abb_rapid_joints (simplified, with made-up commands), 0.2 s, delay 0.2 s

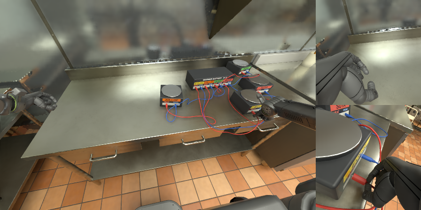R joints 86 79 -118 66 66 -44 109, 463 -681 21, 34 11 -93, -6 -99 -14, 0, tips 12 32 90, 16 45 92, 6 38 53, -8 35 48, -18 34 43. L joints 109 80 -112 102 86 -38 55, 561 362 208, 20 -51 -84, -94 -34 -2, 9, tips 14 -24 91, 14 -55 92, 5 -36 62, -8 -34 56, -18 -33 50. Torso joints 790. Base. Head -10 45. Camera 132 -15 563, 70 -12 -71, -17 -98 0
T_ROB_R: MoveAbsJ [86.4,78.6,-117.9,66.1,65.9,-44.0,108.9], v10, fine, tool0;
T_ROB_R: g_MoveTo 0.0;
T_ROB_R: Set_thumb [12.3,31.8,90.3];
T_ROB_R: Set_index [15.6,45.1,91.9];
T_ROB_R: Set_middle [5.8,37.7,52.6];
T_ROB_R: Set_ring [-8.0,34.7,48.0];
T_ROB_R: Set_little [-18.0,34.0,43.3];
T_ROB_L: MoveAbsJ [109.2,80.0,-112.2,102.0,85.7,-37.5,55.4], v10, fine, tool0;
T_ROB_L: g_MoveTo 9.4;
T_ROB_L: Set_thumb [14.5,-23.8,90.6];
T_ROB_L: Set_index [14.4,-55.4,91.8];
T_ROB_L: Set_middle [5.4,-36.3,62.1];
T_ROB_L: Set_ring [-8.3,-33.7,55.6];
T_ROB_L: Set_little [-17.8,-32.6,50.0];
Set_torso [790.0];
Set_base [0.0,0.0,0.0];
Set_head [-10.0,44.9];

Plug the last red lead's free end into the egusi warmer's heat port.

T_ROB_R: MoveAbsJ [85.6,75.9,-117.6,63.0,67.7,-43.7,107.9], v80, fine, tool0;
T_ROB_R: g_MoveTo 0.5;
T_ROB_R: Set_thumb [15.4,41.4,85.4];
T_ROB_R: Set_index [18.0,34.9,85.6];
T_ROB_R: Set_middle [5.8,37.8,52.3];
T_ROB_R: Set_ring [-9.0,35.8,47.0];
T_ROB_R: Set_little [-18.1,35.1,42.3];
T_ROB_L: MoveAbsJ [109.1,79.7,-112.3,101.5,86.0,-37.4,55.2], v10, fine, tool0;
T_ROB_L: g_MoveTo 9.6;
T_ROB_L: Set_index [14.5,-55.8,91.4];
T_ROB_L: Set_middle [5.4,-36.3,62.3];
T_ROB_L: Set_ring [-8.4,-34.1,54.9];
T_ROB_L: Set_little [-17.3,-32.7,49.4];
Set_base [-0.2,0.0,-0.1];
